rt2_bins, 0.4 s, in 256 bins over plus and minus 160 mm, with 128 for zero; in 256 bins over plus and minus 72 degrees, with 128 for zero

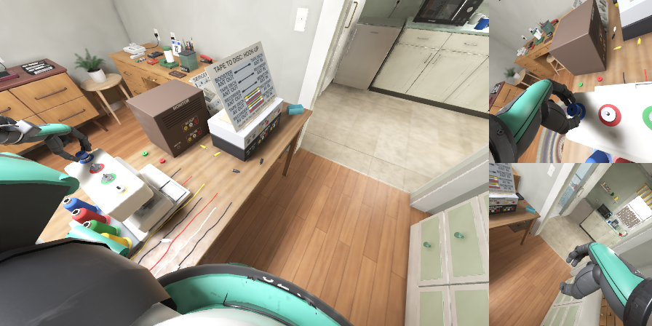R 314 -398 544, 14 -1 -99, 99 0 14, 44, tips 16 17 125, 24 76 125, 6 76 125, -10 40 66, -21 39 59. L 248 658 265, -1 0 -100, -95 -30 1, 30, tips 16 -24 124, 24 -69 125, 6 -69 126, -10 -40 63, -22 -39 58. Base. Head 20 48. Camera 93 27 644, 59 23 -77, 34 -94 -2

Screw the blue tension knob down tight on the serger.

0 128 128 128 128 128 128 138 128 128 128 128 128 128 128 128 128 128 128 128 128 128 128 129 128 128 128 128 180 177 128 128 128 128 128 128 128 128 128 128 128 130 128 128 128 128 128 128 128 128
